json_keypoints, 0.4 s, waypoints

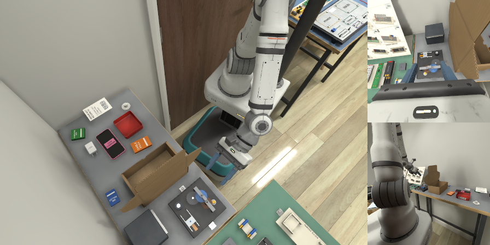R 538 186 1058, 75 -10 -65, -21 -97 -10, 60. Camera 785 235 1819, -39 -30 -87, -60 80 0
{"arm": {"points": [448.2, 198.5, 1135.9, 547.1, 225.5, 1061.7, 529.9, 147.5, 1053.8]}}

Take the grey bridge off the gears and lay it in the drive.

{"arm": {"points": [507.5, 207.3, 1051.7, 597.1, 227.4, 964.6, 578.4, 149.4, 964.4]}}
